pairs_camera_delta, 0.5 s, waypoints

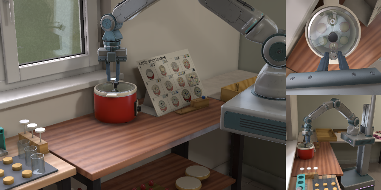R -118 -68 1768, 1 95 31, 100 1 -5, 24. Base. Camera 1343, -1 -95 -31

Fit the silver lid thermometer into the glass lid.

position x=+1 y=+32 z=+11 rotation rx=+0.0 ry=+0.0 rz=+0.0 grip=-4 | base forward=+0 left=+0 turn_left=+0.0
